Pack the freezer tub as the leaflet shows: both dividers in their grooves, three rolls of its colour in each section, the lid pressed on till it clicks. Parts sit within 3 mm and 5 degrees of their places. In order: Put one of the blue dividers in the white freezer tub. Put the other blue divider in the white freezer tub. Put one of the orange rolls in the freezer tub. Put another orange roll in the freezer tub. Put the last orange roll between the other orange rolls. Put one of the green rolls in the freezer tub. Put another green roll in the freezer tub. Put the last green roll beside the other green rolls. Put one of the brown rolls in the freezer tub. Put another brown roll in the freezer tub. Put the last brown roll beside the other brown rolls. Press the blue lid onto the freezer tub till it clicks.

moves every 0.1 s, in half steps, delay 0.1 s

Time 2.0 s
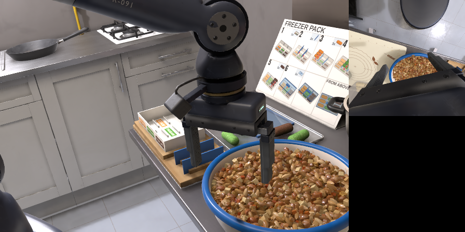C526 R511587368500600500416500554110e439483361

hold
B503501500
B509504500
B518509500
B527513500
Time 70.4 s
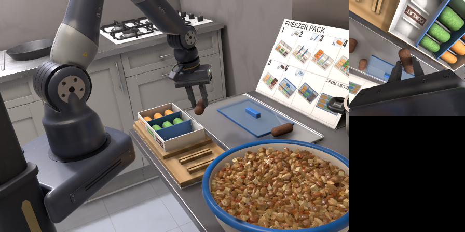C526 R503622513514599506404512525029e460493484

R471500457494440485500
R469500456493440486500
R472498459493446488500
R477500468494456489500
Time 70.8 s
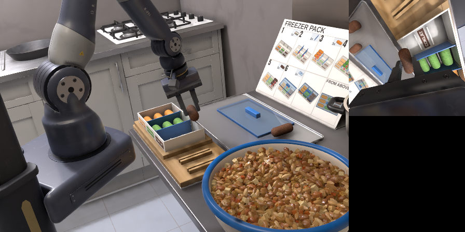C526 R496623504521597509405522479029e456489478

R485510478495472493500
R491518488496484495500
R496512495
hold
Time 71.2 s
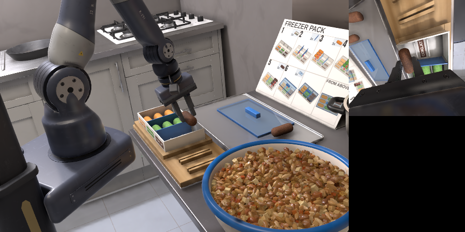C526 R493625500524597510412526460029e456488477

hold
hold
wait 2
R501522497
R500542496
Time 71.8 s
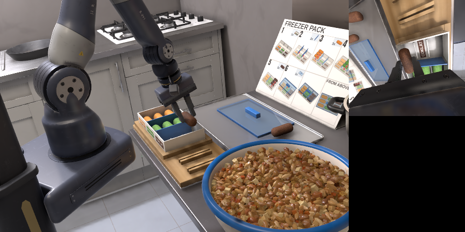C526 R493625500524597510412526461029e456489478

R500540496
R499530498
R500524500
R497522499
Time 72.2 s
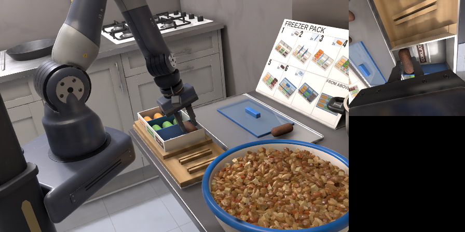C526 R493634499523597510412525460029e464494482

R497518499e516516513
R497514499500500500510
R501516502501500502503
hold
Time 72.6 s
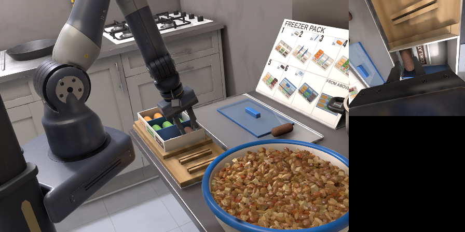C526 R493637499524597510412526460038e466496484

hold
hold
hold
hold
R495492498500500500500
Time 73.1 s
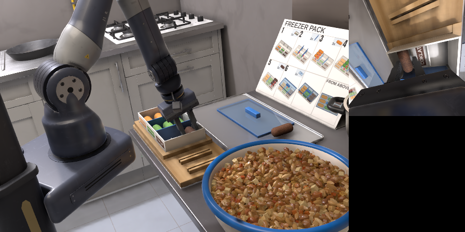C526 R494637499524597510412526461032e468497485

R492482496
R494476496
R496476495e477480485
R502476495500504500500
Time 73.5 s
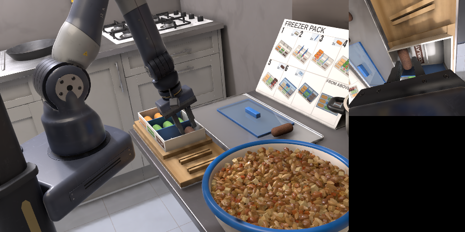C526 R492634499524597510412526461032e466495484

R504464494503508501500
R511456494503512503500
R517466494505516507511
R536482489505532509500
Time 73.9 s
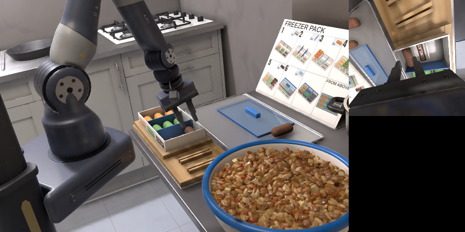C526 R494628498523597510409525467032e460491479

R563496479507552512500
R578502475507564514500
R582502474507566514500
R582502474507566514500
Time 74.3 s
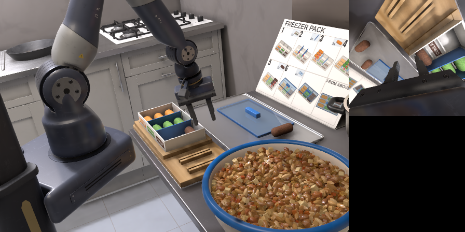C526 R508627493517598507402517507043e464492474

R579504472507566512500
R579504472504564511500
R578502475502564512500
R578502475500566511500
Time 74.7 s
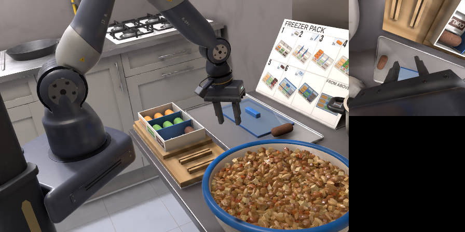C526 R526627487510599505416506554043e474497471

R579502472500566511500
R579502472499566509500
R576502474499564509500
R563514481498552507500
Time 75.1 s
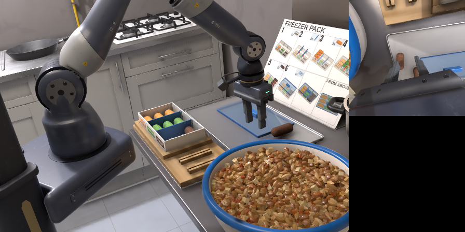C526 R543628481503600501453500588043e485505468

R548528484498540505500
R526536490499524503500
R511538496500510500500
R502526499
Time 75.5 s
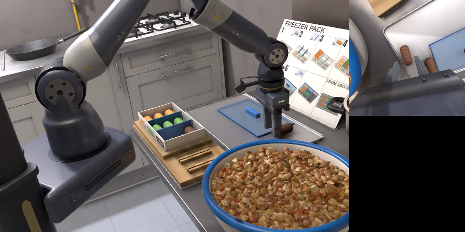C526 R552634478499600500477500597043e493515467

hold
hold
hold
hold
R499516498
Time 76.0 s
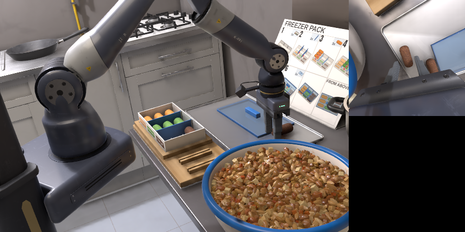C526 R552637478500600500477500597043e495517467

R499532498
R500534500
R500526500
R499516498
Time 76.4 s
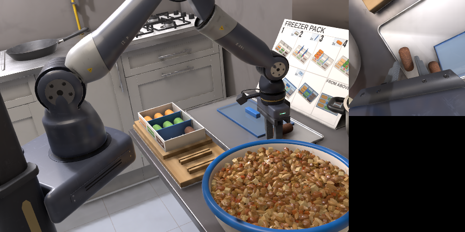C526 R553643478500600500477500597043e497520468

hold
hold
R498498501500500500477
hold
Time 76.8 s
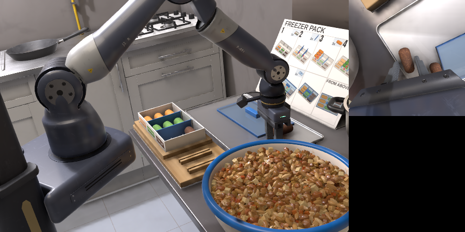C526 R553645478500600500477500597043e498522468

hold
hold
hold
hold
R497474499
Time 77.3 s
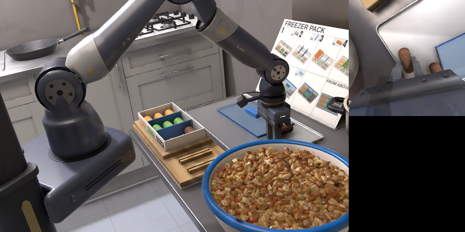C526 R553644478500600500477500597029e498522468

R497448499
R496424501500502500500
R488416502498506501500
R458424507497520503500
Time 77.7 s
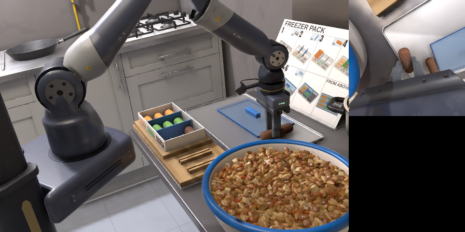C526 R552632478500600500478500598029e494516467

R425446511496538508500
R399470514495552508500
R381490519493560509500
R375498521491562510500
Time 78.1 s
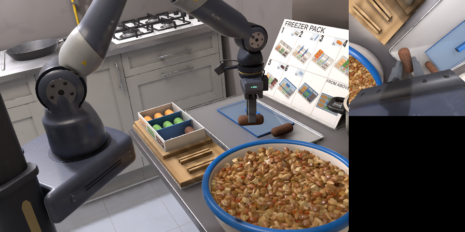C526 R535622481495600497510503599029e483503468

R377498520488562509500
R377498518488564509500
R375500519488564509500
R377500520486562507500
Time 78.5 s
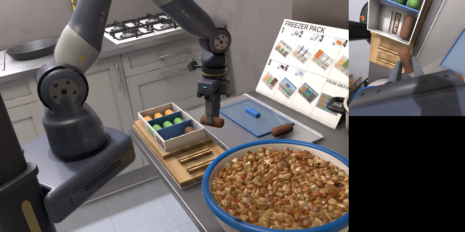C526 R508622486487599494554513583029e472496472

R379498519483562506500
R389498518485556506500
R405500514487548505500
R437510509491532503500
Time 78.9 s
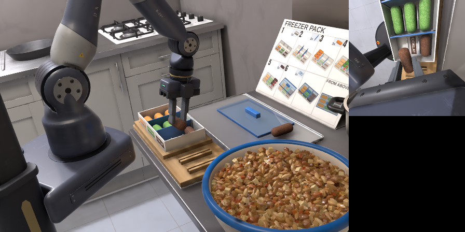C526 R483622490479597490583523550029e462491476

R470518505497516503500
R491514503
R498504501500502500500
hold
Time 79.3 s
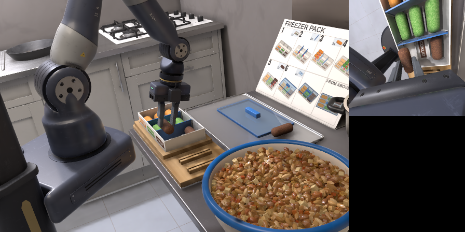C526 R476625492476597489588526540029e461491479

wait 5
R502500499
hold
hold
hold
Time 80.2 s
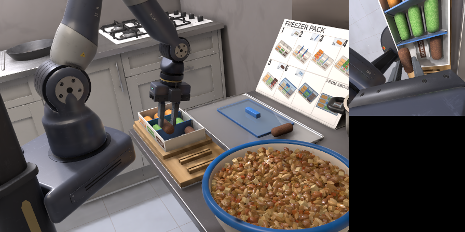C526 R476625492476597489588526539029e461491479

R500522500
R500542500
R500548500
R500540500
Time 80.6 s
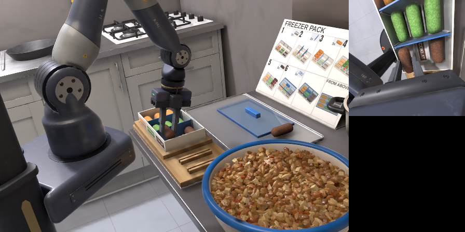C526 R477631492476597489588526539029e465494482

R500530500
R500522500500500500510
R499510498500500500503
R499502498
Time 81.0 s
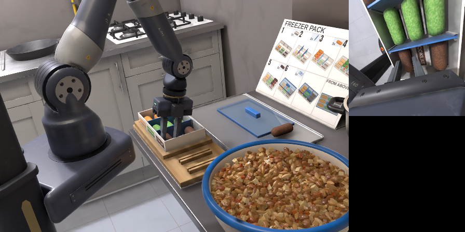C526 R477638492476597489588526539035e471500485

hold
hold
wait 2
R505476502
R512454504502498499500
